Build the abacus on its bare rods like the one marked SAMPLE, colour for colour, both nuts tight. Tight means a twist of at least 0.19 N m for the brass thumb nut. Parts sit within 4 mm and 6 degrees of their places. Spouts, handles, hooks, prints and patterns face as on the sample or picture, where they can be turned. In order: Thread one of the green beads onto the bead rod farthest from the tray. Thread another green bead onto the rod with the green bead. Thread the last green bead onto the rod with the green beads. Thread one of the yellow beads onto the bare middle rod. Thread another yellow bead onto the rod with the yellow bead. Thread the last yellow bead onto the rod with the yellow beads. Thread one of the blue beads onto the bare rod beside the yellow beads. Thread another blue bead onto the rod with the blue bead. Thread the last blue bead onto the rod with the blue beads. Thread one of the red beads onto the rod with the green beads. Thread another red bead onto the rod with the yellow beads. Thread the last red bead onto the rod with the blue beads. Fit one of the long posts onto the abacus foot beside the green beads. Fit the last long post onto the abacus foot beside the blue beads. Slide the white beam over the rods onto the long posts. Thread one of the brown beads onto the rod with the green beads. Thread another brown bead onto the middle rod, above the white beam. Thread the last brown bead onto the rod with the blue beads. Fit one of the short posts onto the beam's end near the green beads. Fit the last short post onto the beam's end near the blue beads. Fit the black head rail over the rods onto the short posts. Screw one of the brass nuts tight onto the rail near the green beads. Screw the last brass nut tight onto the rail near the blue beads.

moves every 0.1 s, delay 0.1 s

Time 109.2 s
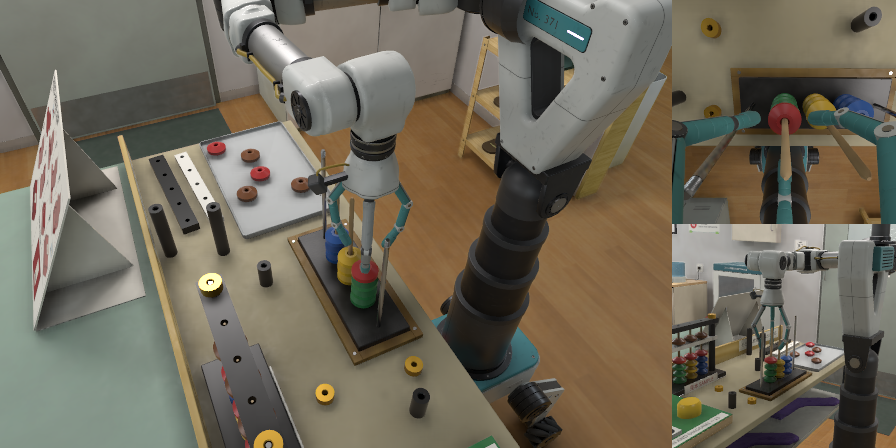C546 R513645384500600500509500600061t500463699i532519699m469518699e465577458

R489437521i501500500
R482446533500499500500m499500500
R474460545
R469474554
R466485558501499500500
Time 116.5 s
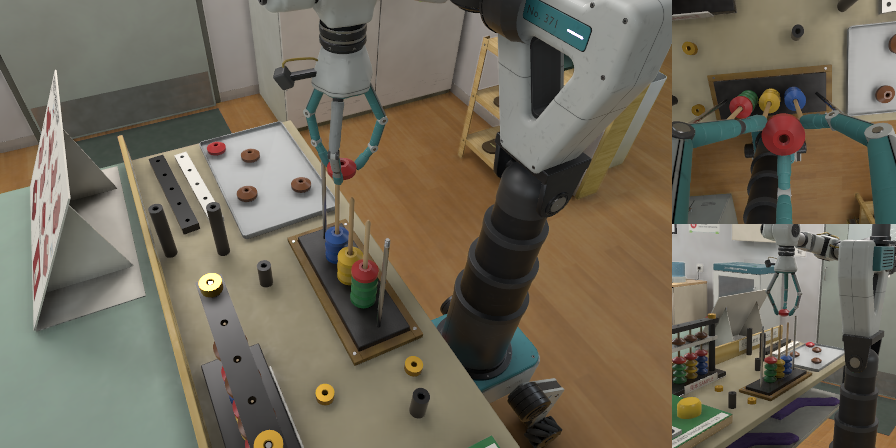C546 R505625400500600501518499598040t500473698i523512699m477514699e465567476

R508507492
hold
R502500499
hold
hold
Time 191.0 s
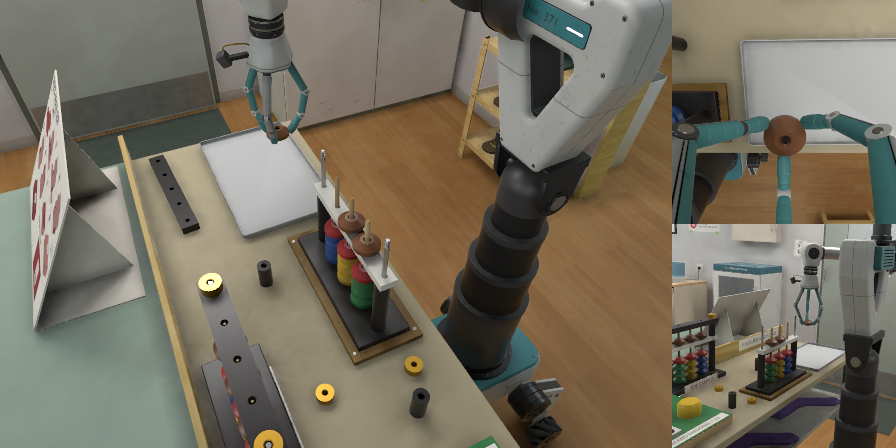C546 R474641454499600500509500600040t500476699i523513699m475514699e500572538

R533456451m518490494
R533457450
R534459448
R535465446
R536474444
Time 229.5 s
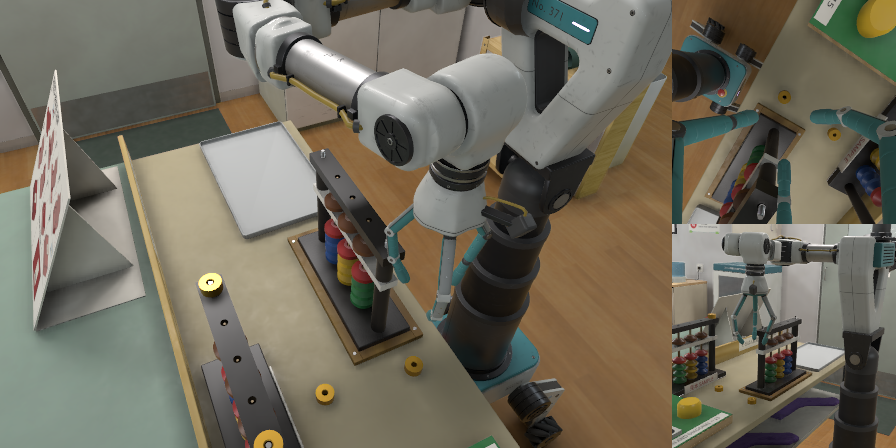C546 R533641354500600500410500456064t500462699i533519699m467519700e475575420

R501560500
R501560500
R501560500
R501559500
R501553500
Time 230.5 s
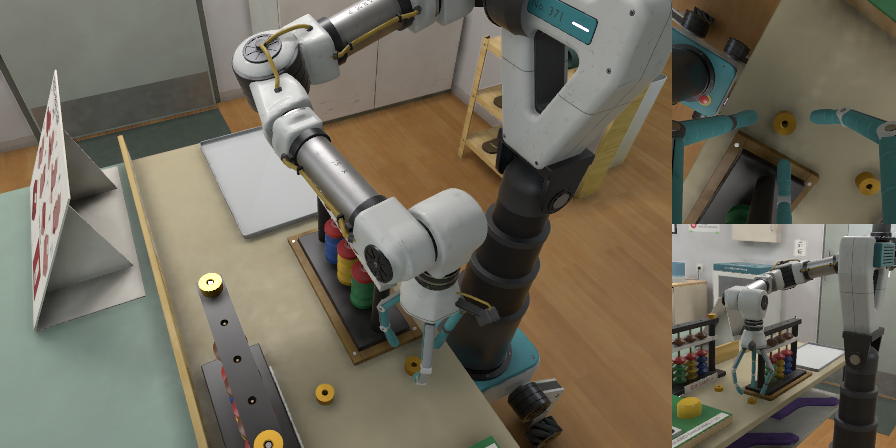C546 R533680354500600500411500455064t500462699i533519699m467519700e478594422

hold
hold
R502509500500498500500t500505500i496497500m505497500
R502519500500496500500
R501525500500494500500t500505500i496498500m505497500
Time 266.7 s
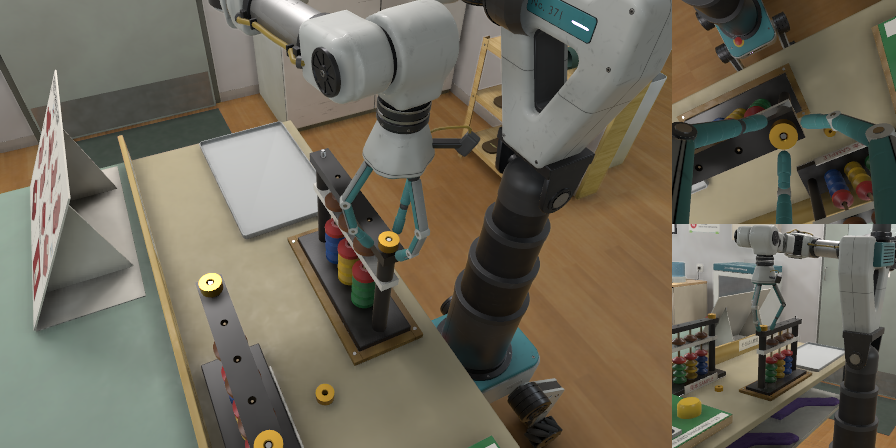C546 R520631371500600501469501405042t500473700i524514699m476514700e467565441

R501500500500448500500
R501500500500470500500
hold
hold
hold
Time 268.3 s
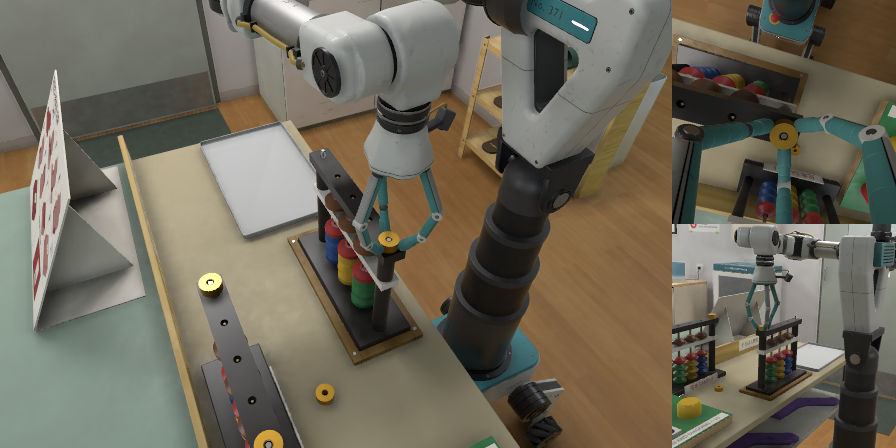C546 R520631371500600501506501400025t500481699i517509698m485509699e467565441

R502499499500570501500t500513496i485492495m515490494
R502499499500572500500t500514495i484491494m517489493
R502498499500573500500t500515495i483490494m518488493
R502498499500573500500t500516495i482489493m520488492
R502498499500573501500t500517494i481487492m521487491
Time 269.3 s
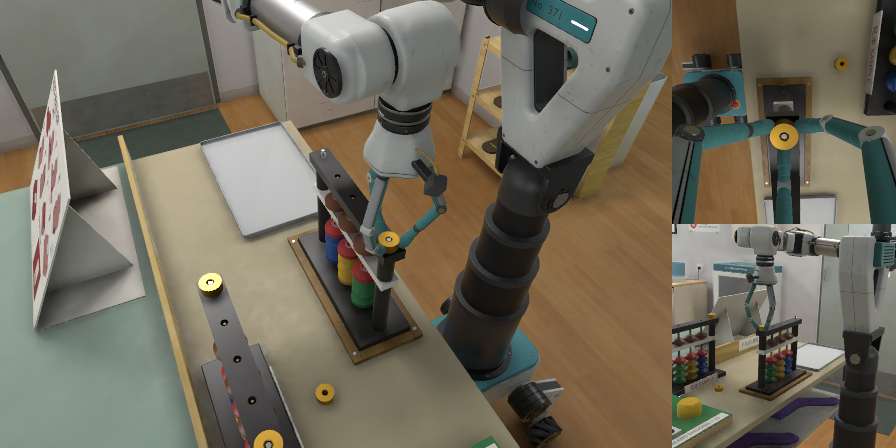C546 R520631371500600501405500531023t500482698i516510698m485509699e467562441

R502498499500573501500t500512496i485489494m516488493
R502498499500573501500t500515496i482487493m519486492e500491503
R502498498500572501500t500517494i479486491m522485490
R502498498500572501500t500520493i475483489m525483488
R502499498500564500500t500519493i476484489m523483489
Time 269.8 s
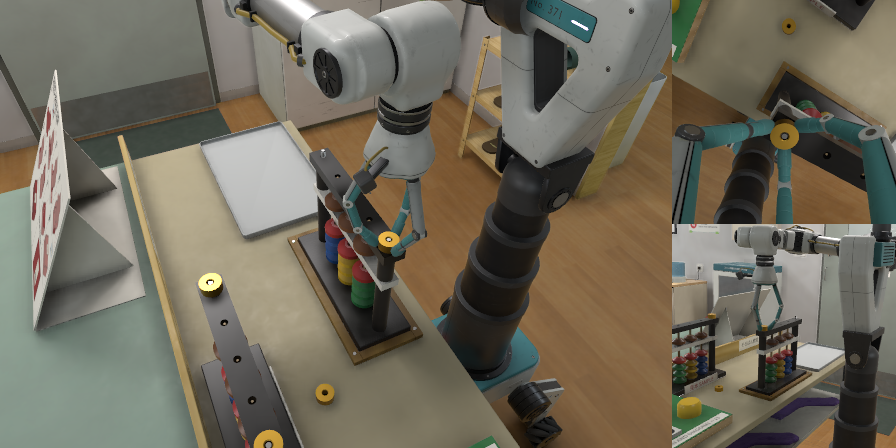C546 R520631371500600501474499597023t500482698i516510698m485509699e468559441

R503498498500548500500t500518494i477485490m522484490
R503498499500533500500t500517494
R502498499500523500500m520483491
R502498499500519500500
R502498499500517500500i475487490m518483491
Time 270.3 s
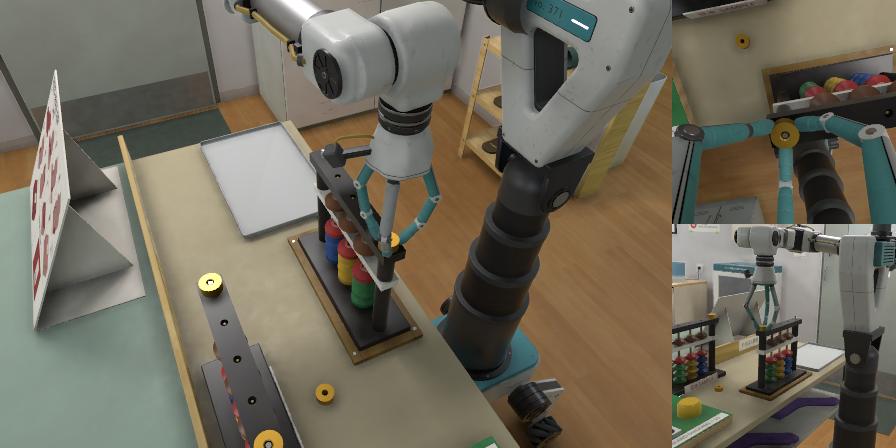C546 R520631371500600501531499595023t500482698i518508698m487510699e468558441

R502498499500517500500
R502498499500517501500
R502498499500517501500t500518494i474487489m518482490
R502498499500517501500
R502498499500517500500
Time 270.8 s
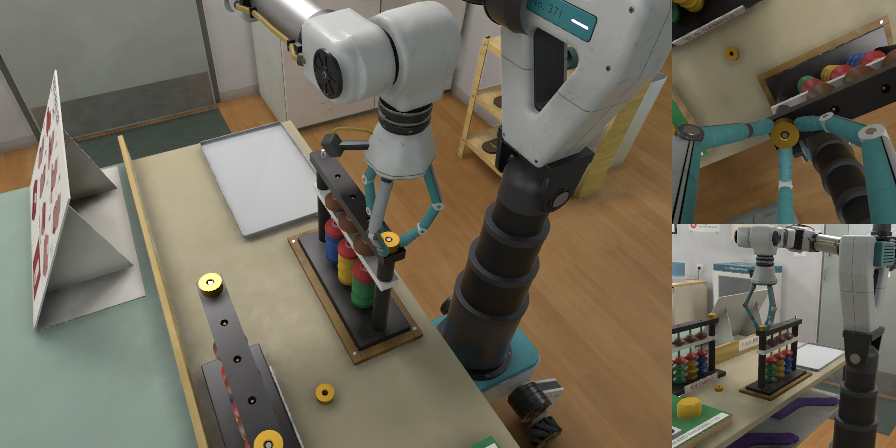C546 R520631371500600501553500585023t500482698i517508698m487510699e468558441

R502498499500518500500
R502498499500518500500m518481491
R502498499500518500500
R502498499500517500500i473488489m518480491
R502498499500517500500
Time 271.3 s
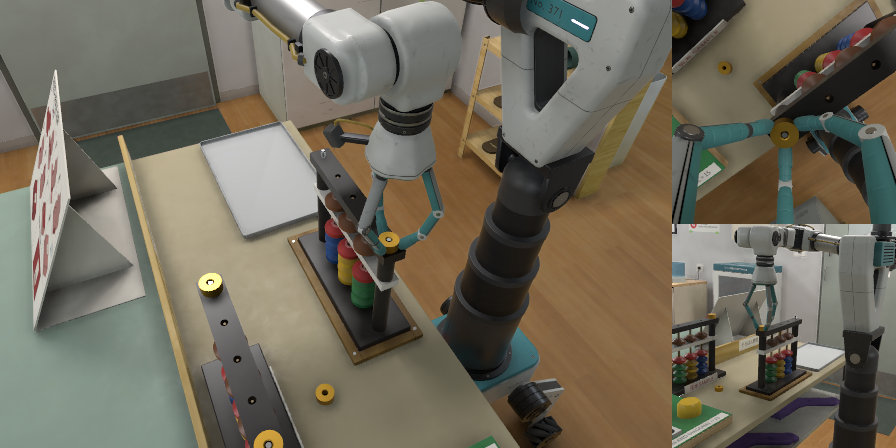C546 R520631371500600501571500570023t500482698i518508698m487509699e468557441

R502498499500517500500e500495502
R502498499500517500500i473489489m516480491
R502498499500518500500
R502498499500518500500t500518494i472492489m514480491
R502498499500515500500
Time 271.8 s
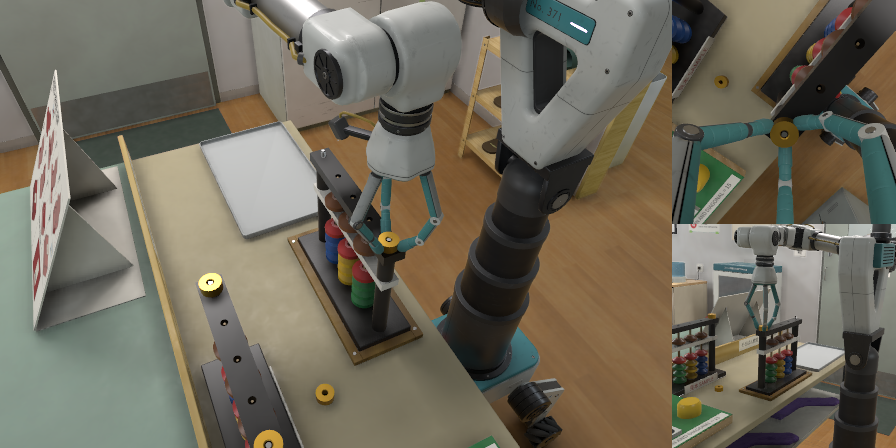C546 R520631371500600501586499552023t500481698i518507698m487509699e468556441

hold
Rt500519494i471491488m515479491
hold
Ri470491488m515478490
hold
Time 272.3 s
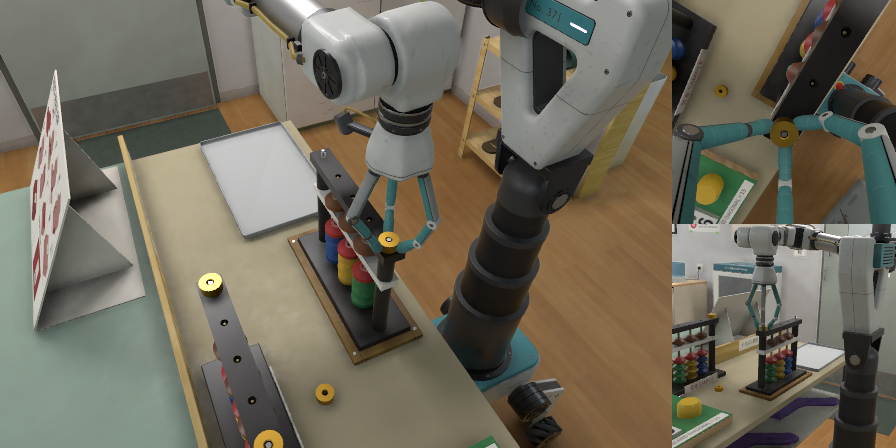C546 R520631371500600501590499543023t500481699i518507698m487509699e468555441

R502498499500502500500i470492488m514478491
R502498499500506500500
R502498499500512501500
R502498499500516501500t501518494m513478491
R502498500500518501500
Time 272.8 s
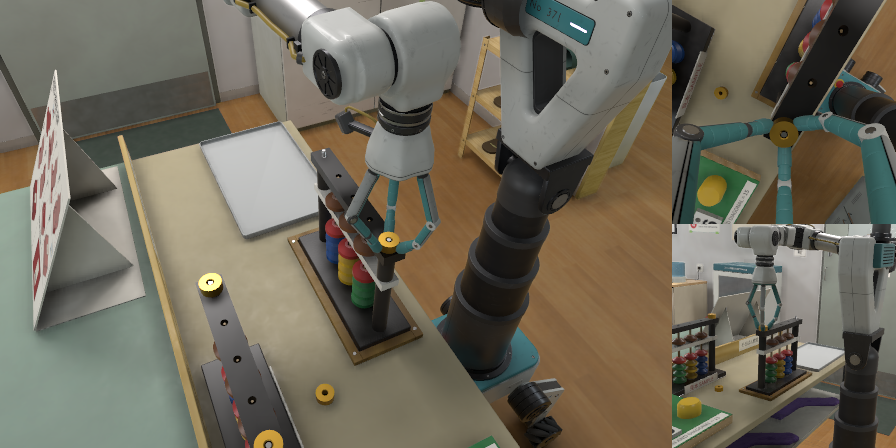C546 R520631371500600501593500536023t500481699i518507698m487508699e468555441

R502498500500518500500
R501498500500518500500t501520494i470492488m514477490
R501498499500513500500t501523493i469491487m517476489
Rt501524492i468490486m519476488
R502498499t501522493i469490487m518477489
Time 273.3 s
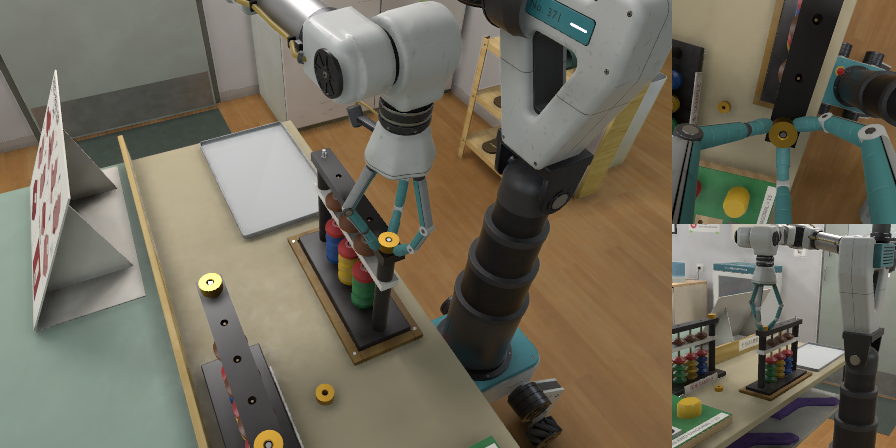C546 R520631371500600500599500515023t500480699i517507698m486507699e468554442

Rt501522493
Ri470491487m517477489
hold
Rt500511497i484495495m509489496
Rt500501500i500500501m500500501
Rt500499500i501501500m499500500
Rt500499500m498500500
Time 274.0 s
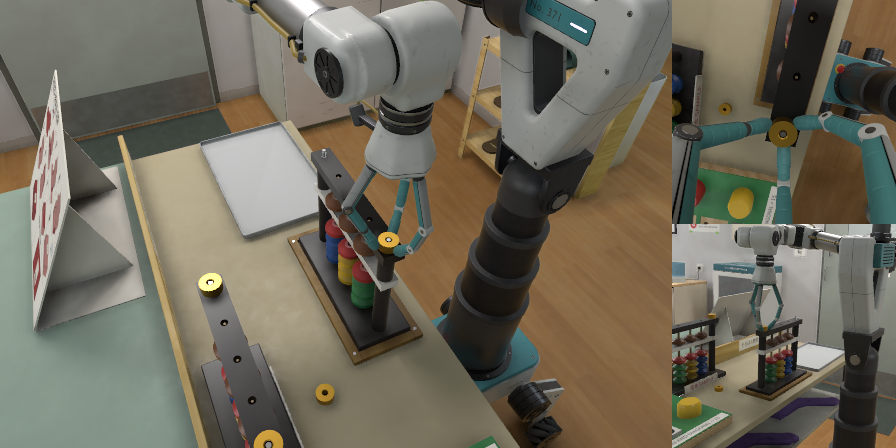C546 R520631371500600500599500514028t500478699i519508699m485508699e468554441

Rt500499499i500502499m498500499
Rt500498500i501502500m498501500
Rt500492500i506505500m491505500
Ri506505501m492506500
Rt500497500m494504500
Rm498502500
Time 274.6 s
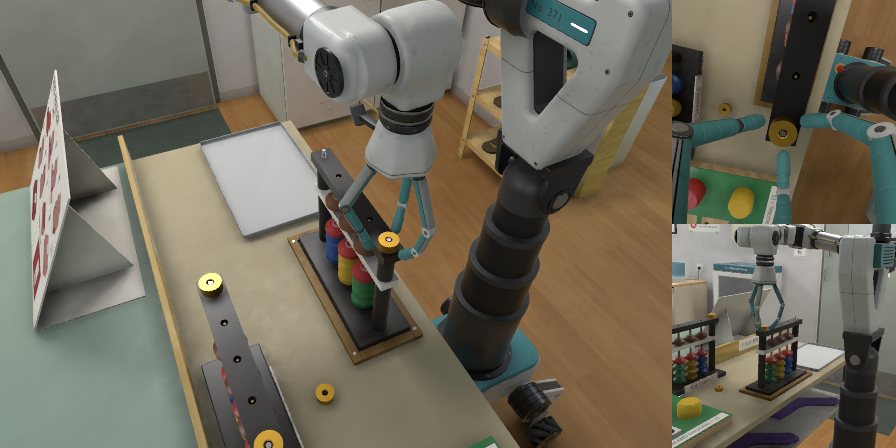C546 R520631371500600500599500514045t500471699i525514699m475514699e468554441

hold
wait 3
R501499500500485500500
R501499500500469500500
R501499500500456500500
R500499500500450500500
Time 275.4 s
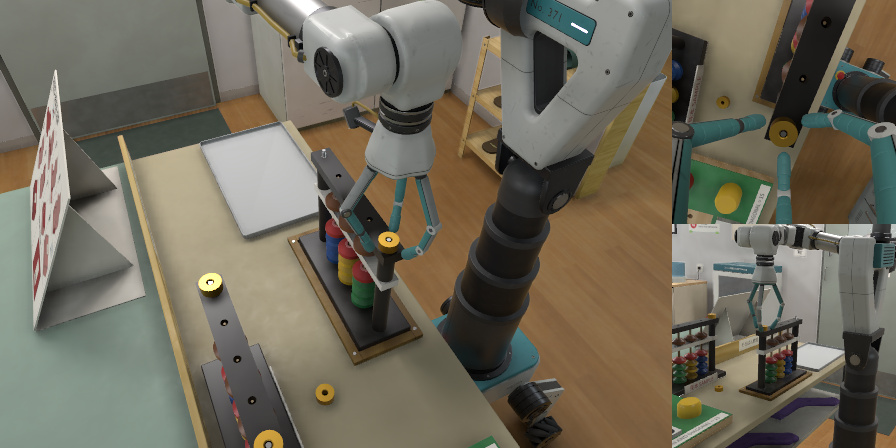C546 R520631371500600500593500538045t500471699i525514699m475514699e468555442

R500499500500449500500
R501499500500451500500
R501500500500464500500
hold
hold
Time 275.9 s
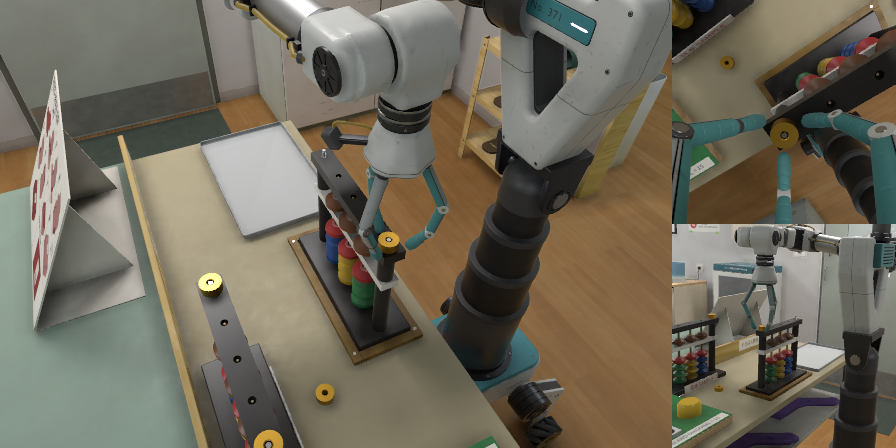C546 R520631371500600500557500582045t500471699i525514699m475514699e468558442

hold
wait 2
Rt500505500i496498500m504498500
Rt500510500i491496500m508495500
Rt500509498i488493497m512493497
Rt500500501i500500501m500500501
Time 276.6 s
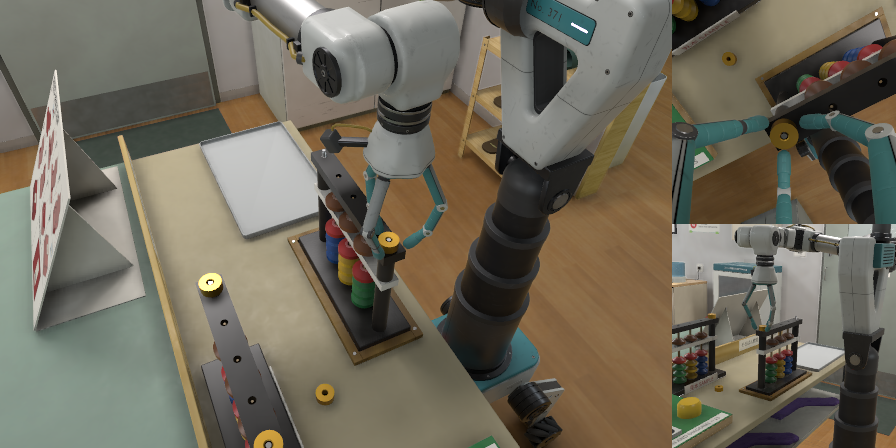C546 R520631371500600500556500583031t500479699i519511699m481511699e468558442

Rt500499501i500500501m500500501
Rt500517495i479488493m520489493
Rt500534486i459476479m541477479
Rt500537483i454473473m545474474
R502498500500502500500t500530488i462476479m538479480
R502498500500507500500t500524491i468479484m532482485
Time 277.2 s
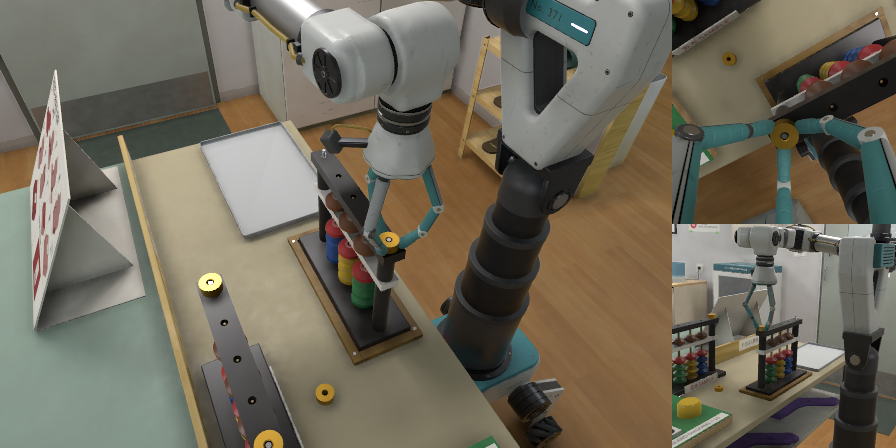C546 R520631371500600500556500583022t500483698i515511699m485508698e468558442

R502498500500512500500t500516495i478484490m522488491
R502498499500515500500t500514496i480485491m520488492
R502498499500517500500i479487491m518488492
R502499499500517500500t500517494i476487490m520487491
R502499499500517500500t500518494i473487489m520485491e500496502
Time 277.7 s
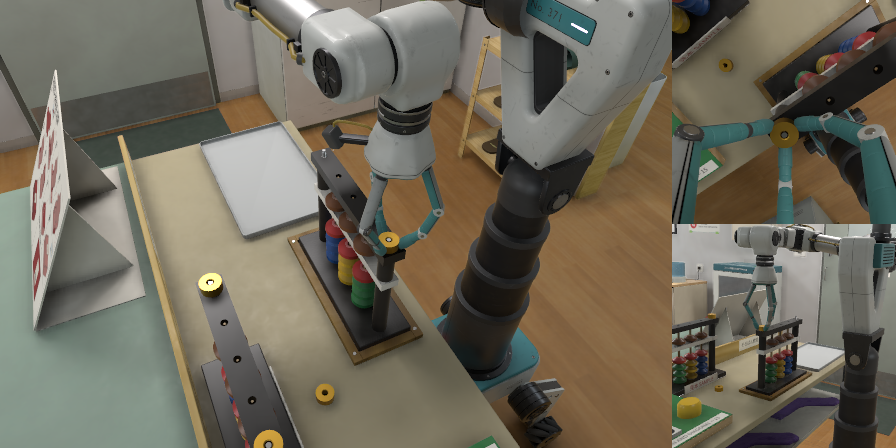C546 R520631371500600500569499573024t500482698i518508699m487510698e468558442

R502498499500517501500t500520493i470487488m521483490
R501498500501517501500t500519493i470489488m519482490
R501498500500517500500t500518494i470491489m516482491
R501498500500517500500i470493489m513481492
R502498500500517500500t500517495i469495490m511481493
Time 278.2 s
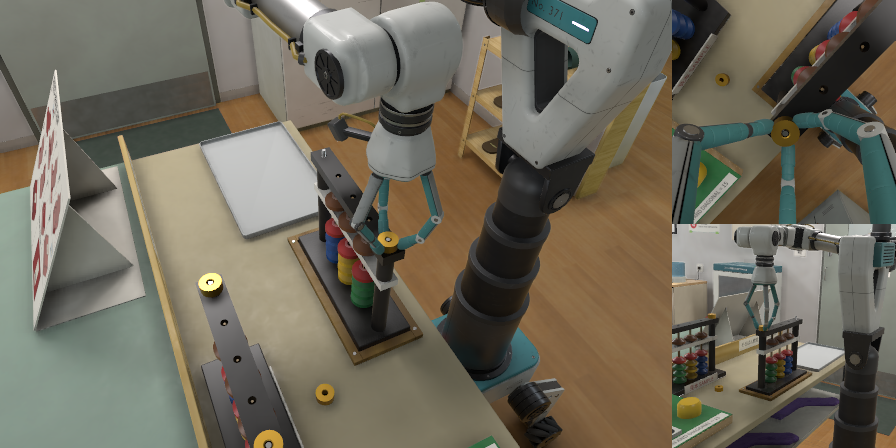C546 R520631371500600501583500555024t500482698i521505699m491512698e468556442

R502498500500515500500i469497490m510479493
Rt501516495i470498490m510478493
Rt501515495i470500491m507478494
Rt501514495i471502491m505477494
Rt501514496i471504492m504477494
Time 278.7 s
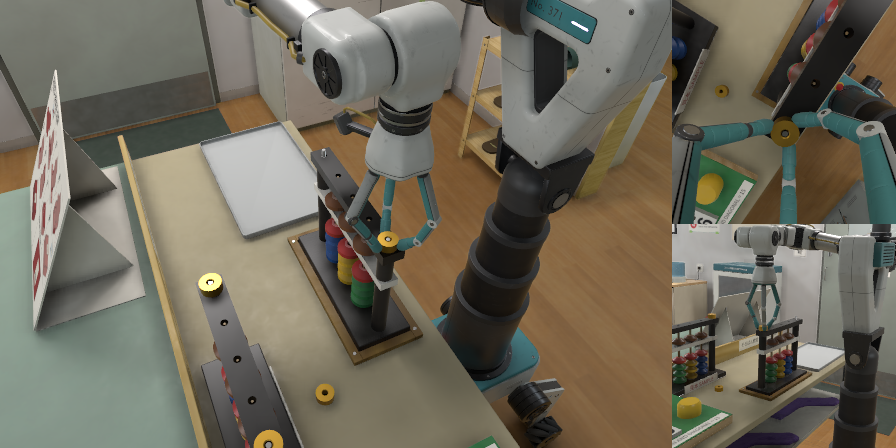C546 R520631371500600501590500543024t500481698i520504699m490512698e468556442

Rt501513496i472504492
Rt501511497i481496494m508489496
Rt500504499i493501499m502494499
Rt500499500i500501500m499500500
Rt500499500i501502500
Rt500498500i501502500m498500500
Rt500498500i501502500m497500500
Rt500494500i504504500m493502500
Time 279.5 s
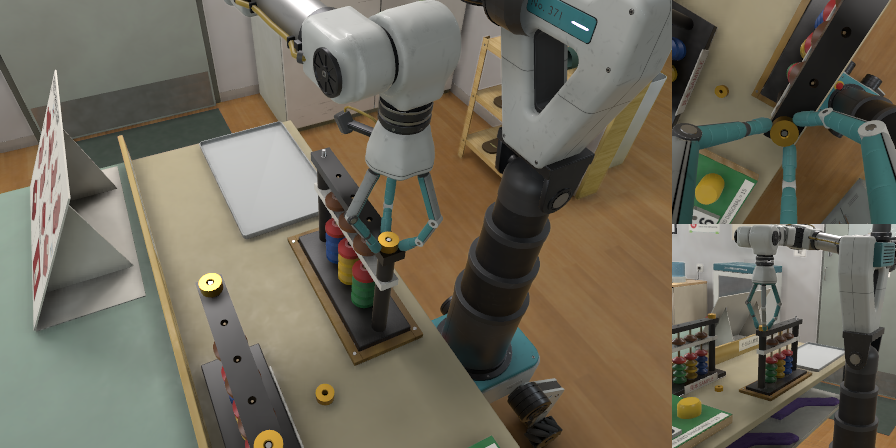C546 R520631371500600501591500542030t500478699i522506699m488514698e468556442

Rt500493500i504506500m489502500
Ri503506500m490501501
Rt500498501i501505500
Ri500503500m497500501
hold
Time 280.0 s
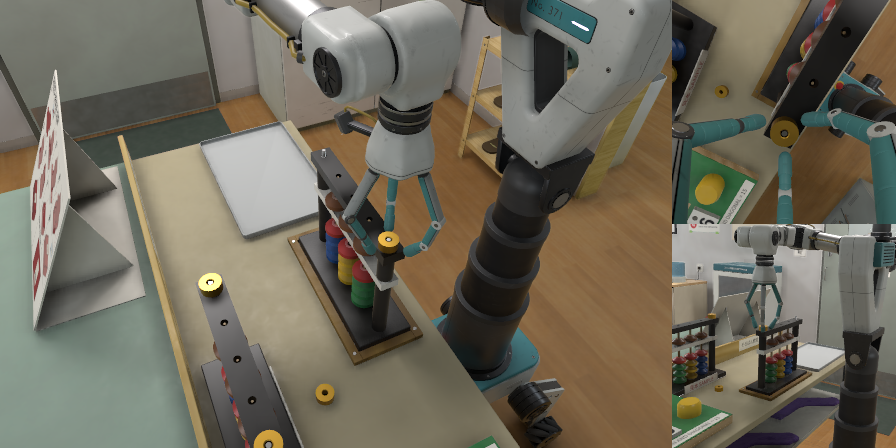C546 R520631371500600501591500542046t500471700i526514699m475515700e468556442

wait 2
R500489497500496500500t500497500i502502500m497501500
R497479494500492500500
R493476488500485500500
R490480484500480500500
R488487482500476500500
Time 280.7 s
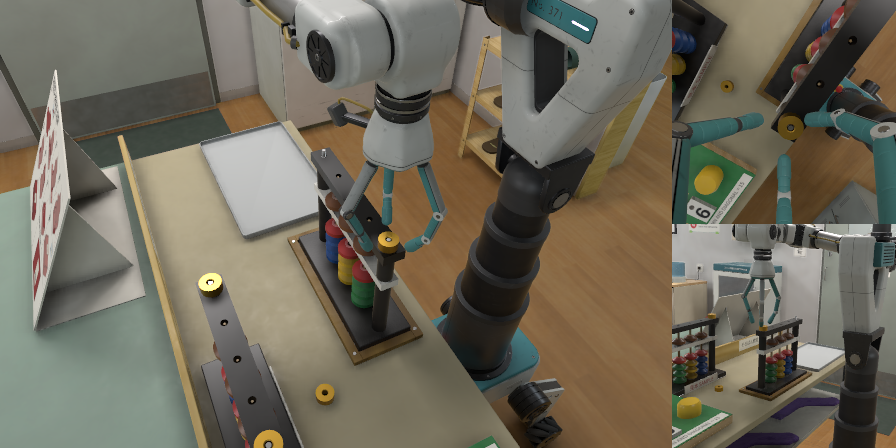C546 R518625368500600501585499553051t500468700i528516699m472516700e468553441

R487492481500475500500
R486495481500474500500
R486497481500474501500
R486498481500474501500
R487500482500474500500
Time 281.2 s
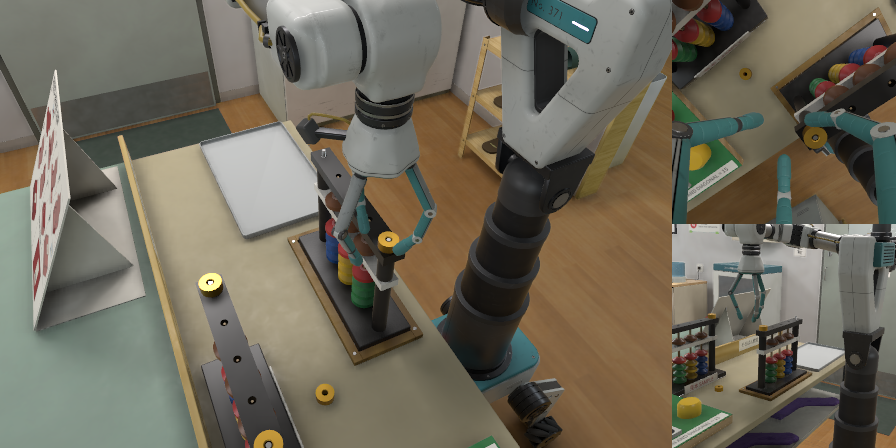C546 R512623361500600501561499579051t500468700i528516699m472516700e469554437

R489504483500474500500
R490508485499474500500
R492512488499474500500
R493515489499474500500
R494516490500474500500
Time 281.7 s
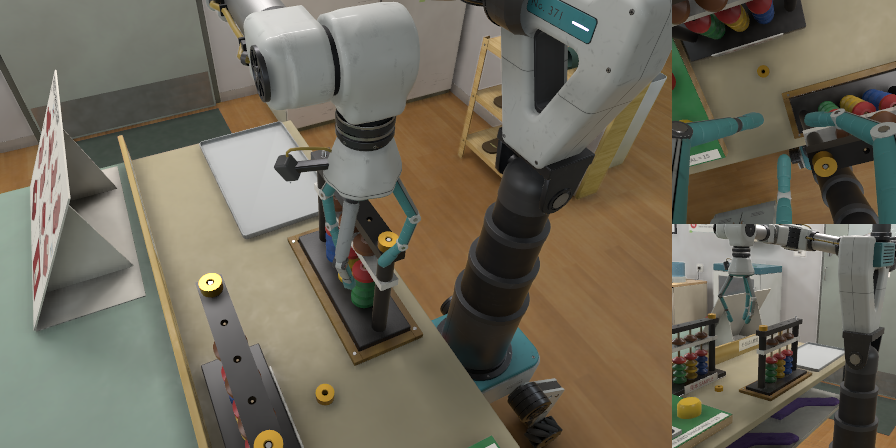C546 R508626355500600501529499596051t500468700i528516699m472516700e470557435

R494518491500474500500
R495519491500474500500
R495520492500474500500
R496520493499474501500
R496521493499474501500
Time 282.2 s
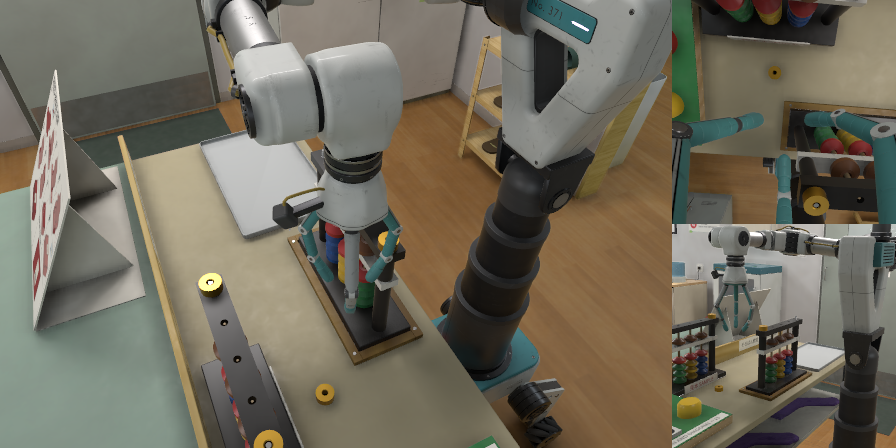C546 R505634352500600501493499600051t500468700i528516699m472516700e470563432

R496521493499475500500
R496522493500475500500
R496522493500474500500
R496522493500474500500
R497522493500474500500
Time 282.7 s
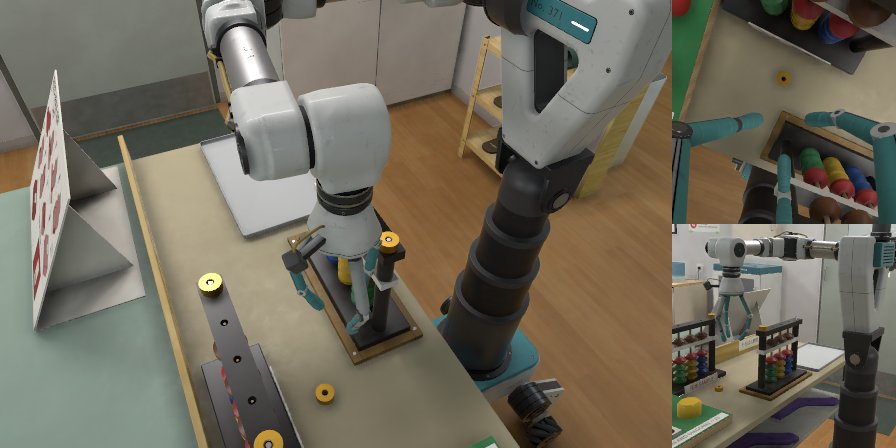C546 R503643349500600501459499591051t500468700i528516699m472516700e470568431

R497522494500474500500
R497522494500474500500
R496522494500474500500
R496522494499474500500
R496522493499474500500
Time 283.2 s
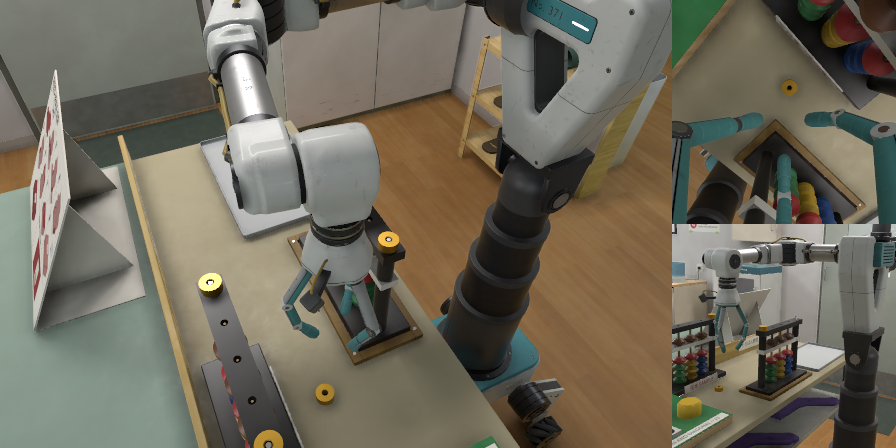C546 R501652347500600501430500571051t500468700i528516699m472516700e471573430

R496523493499474500500
R496524494500474501500
R497524494500474501500
R497524494500474500500
R497526493500474500500
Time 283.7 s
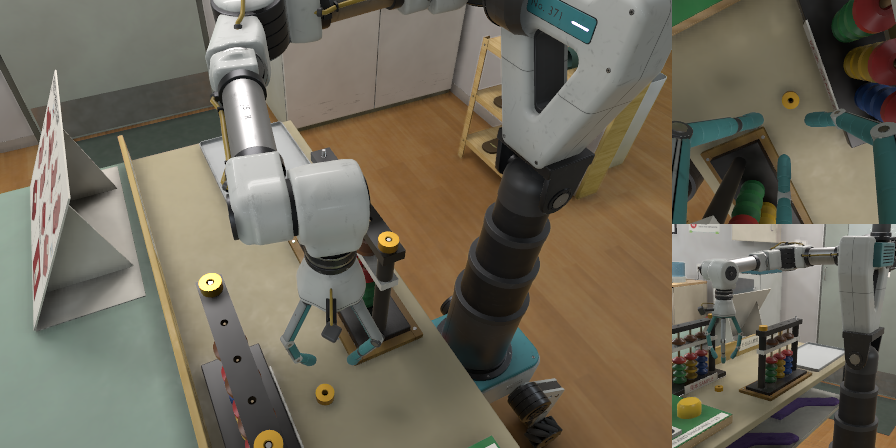C546 R499662345500600500409500542051t500468700i528516699m472516700e472577428

R496528493500474500500
R496530493500474500500
R496532494499475500500
R498533495499479500500
R498531496499484501500
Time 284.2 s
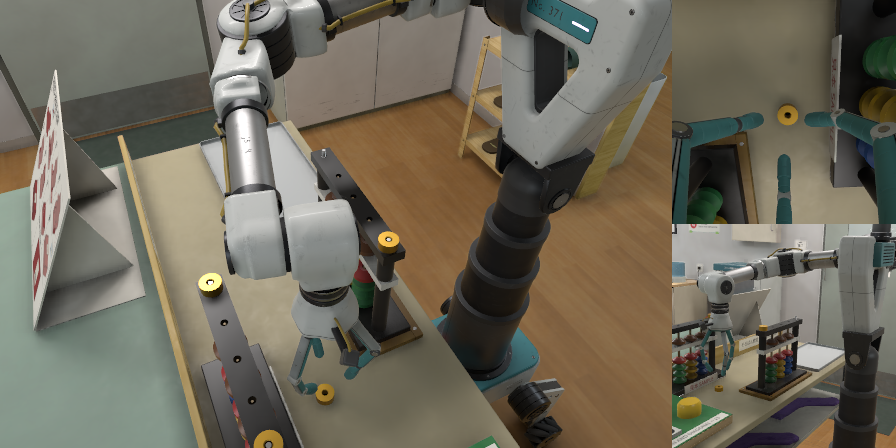C546 R497674342500600500400500509051t500468700i528516699m472516700e474583426

R500522497
hold
hold
hold
hold
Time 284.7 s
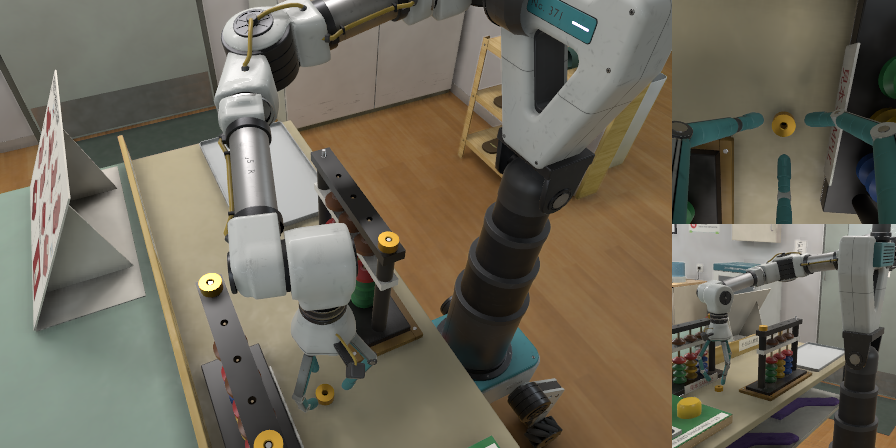C546 R497680341500600500400500500051t500468700i528516699m472516700e474586425

R501510501501500500500t500503500i498499500m503498500
R501520501t500506500i496498500m505497500
R501525501i496498500
R501522500500500499500t500506500i496498500m505497500
R501514500t500506500i496497500m505497500
Rt500506500i496497500m505497500
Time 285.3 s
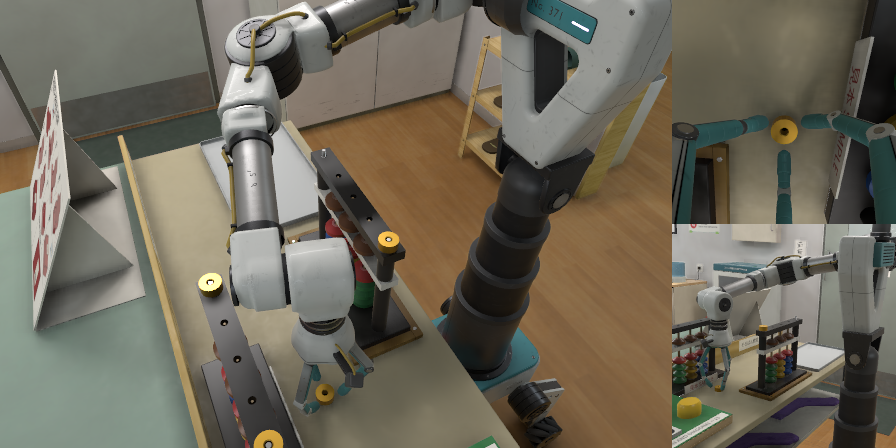C546 R497687342500600501400500500037t500476700i523513699m479512700e476591425

R501502500t500506500i496498500m505497500
Rt500506500i496498500m505497500
Rt500502500i496498500
Rt500503499i497498499m504498499
Rt500508497i491494497m510494496
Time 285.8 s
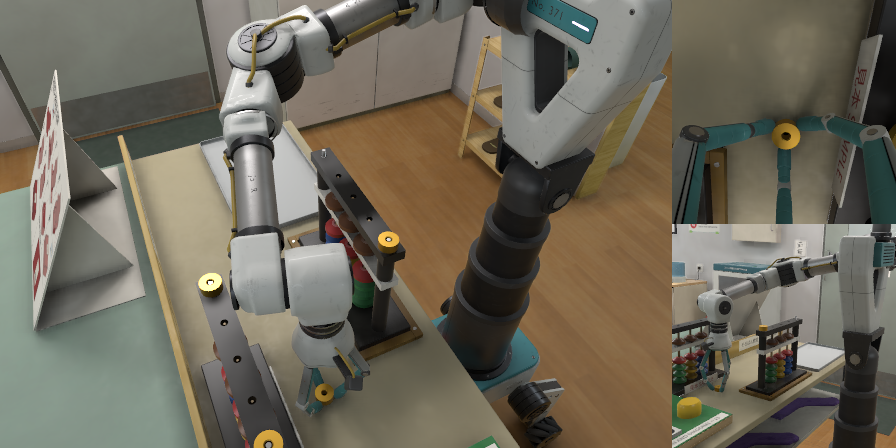C546 R497688342501600500400501500026t500483700i518511700m484510700e476591425

Rt500514495i484491494m516490493
R501492500500499501500t500514495i483490494m518489493
R501479502500498501500
R500462508500495501500i483490494
R500448516500490501500
R500439525500486500500
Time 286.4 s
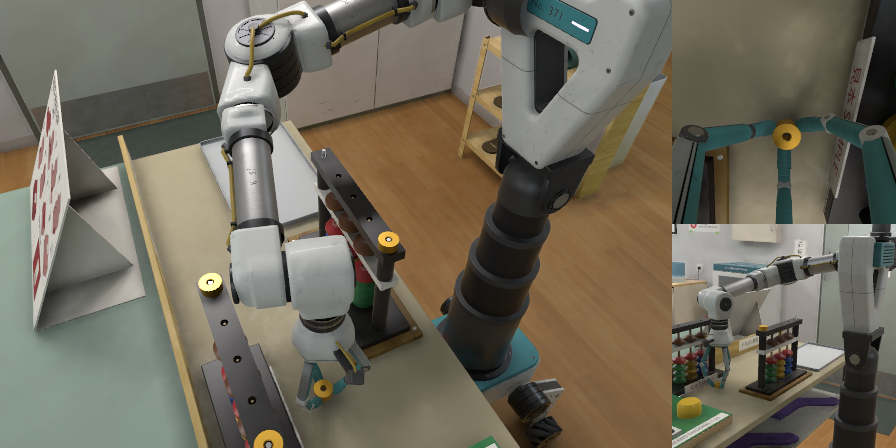C546 R496682343500600500400500497024t500484699i518510699m484509699e474586427

R500435532500481500500
R499436538500479500500e484460538
R499437540500477500500
R499438542501477500500
R499438542501476500500
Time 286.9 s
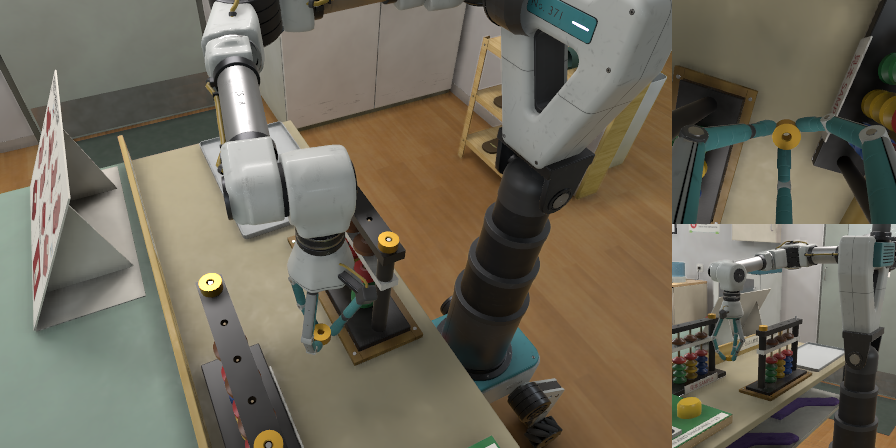C546 R495657356499600499404499471024t500484699i518510699m484509699e467570442

R499439543501476500500
R498440544501475500500
R498445547501475500500
R498452551501475500500
R498461557501475500500i482490493m518491493
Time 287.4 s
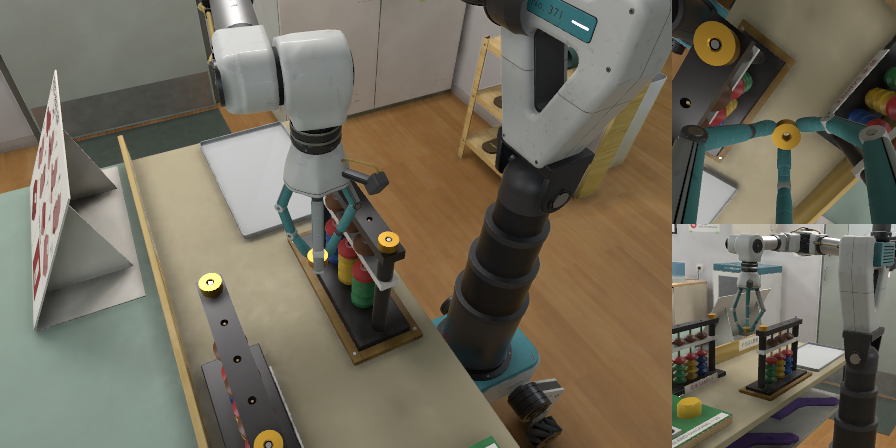C546 R494634374499600499419499441024t500484699i518510699m484509699e465559460

R498471562501475500500
R497481567502476500500
R497490569501477500500e514501575
R497495569501480500500e519503575
R497499568501483500500e523506578
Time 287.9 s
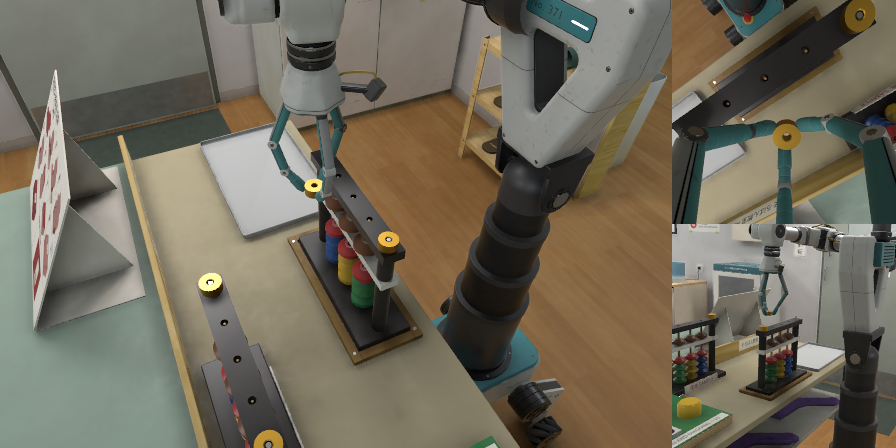C546 R492625400499600499443499418023t500485699i518510699m485510699e469557488

R498500562501487500500e526508570
R498500552501491500500e526507558
R500500537
hold
hold
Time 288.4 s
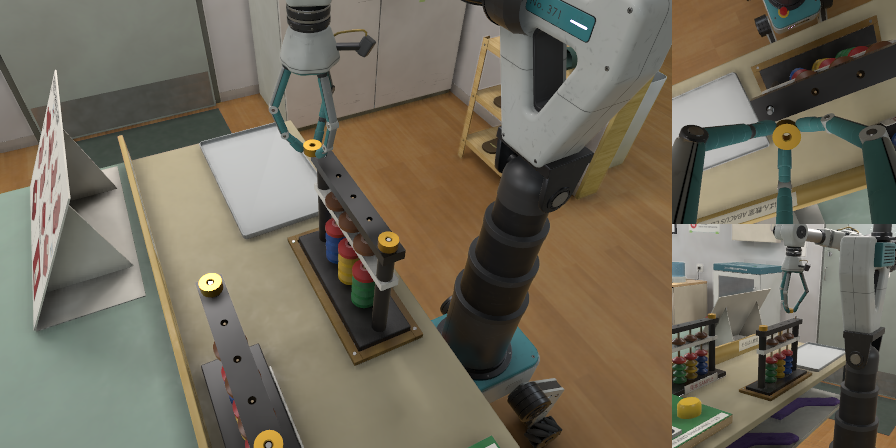C546 R491625422499600499456499410023t500485699i518510699m485510699e477559509

R501499501
R501499499501500500500
Rt500512496i481491493m518490493
R502499500
R504499501500496500500
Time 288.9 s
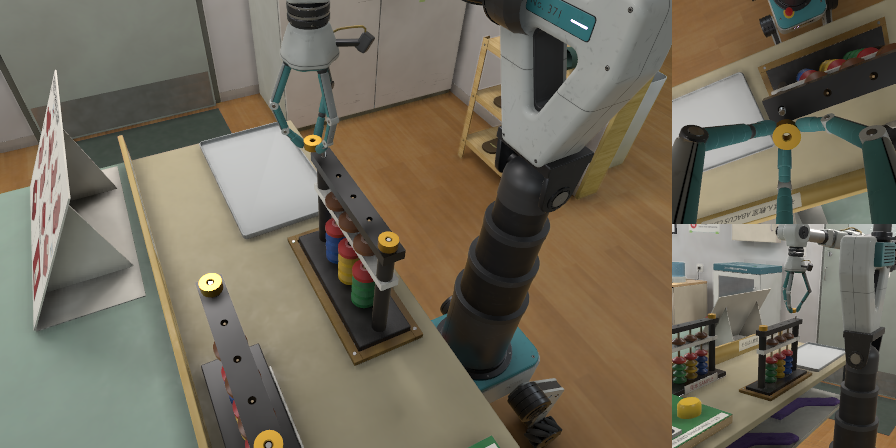C546 R491625423499600500456500410023t500485699i518511699m485510699e477559509

R507500502500491500500
R511501503500486499500
R513502503500483499500
R512505503500485499500
R509507502500489500500
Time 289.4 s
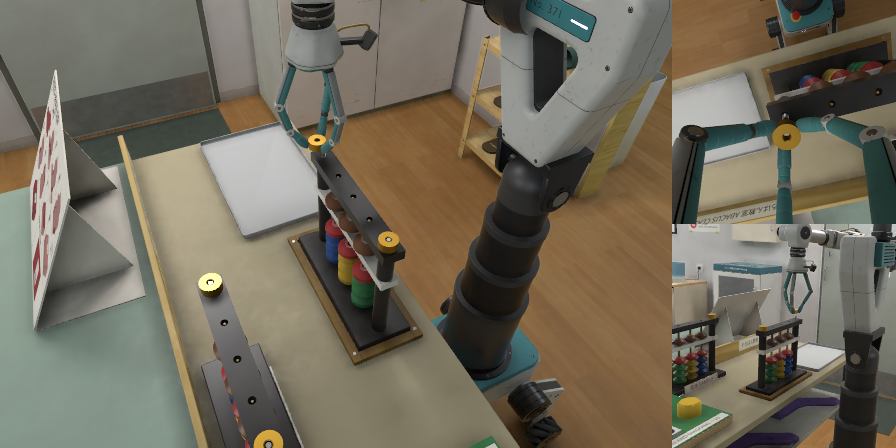C546 R494626424500600500470500405023t500485699i517511699m484510699e477560510

R506510501
R504511500
hold
hold
hold
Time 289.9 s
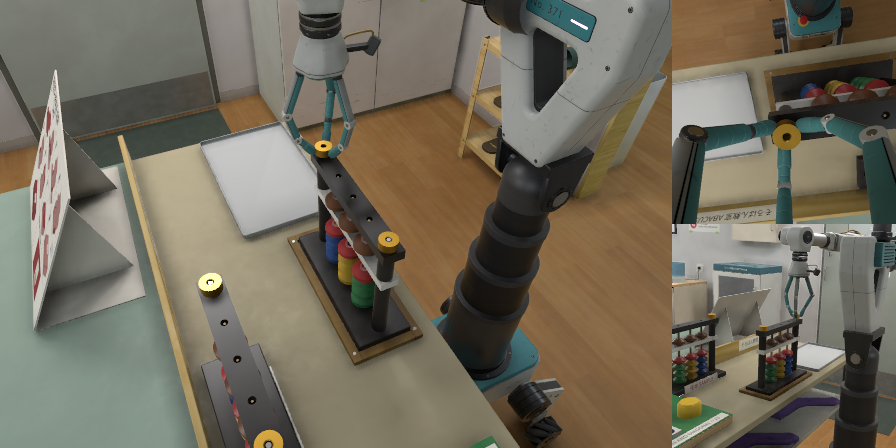C546 R495630424500600500477500403023t500485699i517511699m484510699e477562510

Rt500511497m518491493
hold
hold
R502499500500522500500t500515495i476487490m524487490
R502499499500545500500t500516494i475486489m525487489e503497506
R503499499500564500500m525486489
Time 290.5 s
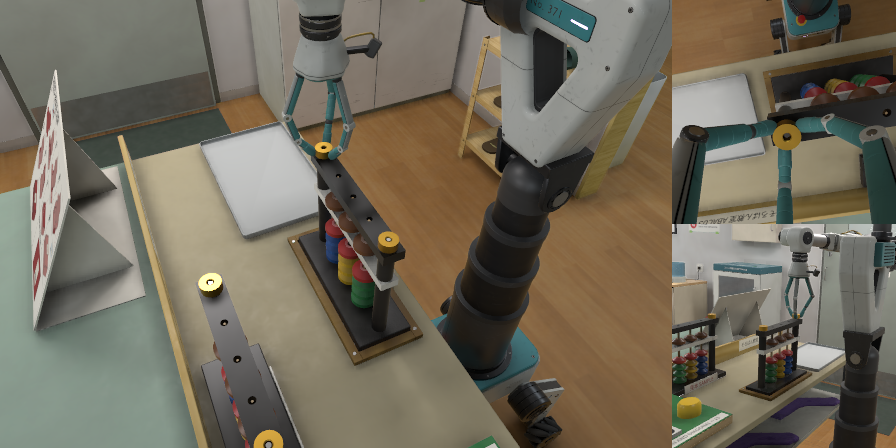C546 R496630424500600500460500408023t500485699i518511699m485510699e478562511

R503499499500571500500i474487489
R503499498500573500500
R502499498500574500500e502497504
R502499498500574500500
R502499498500574500500
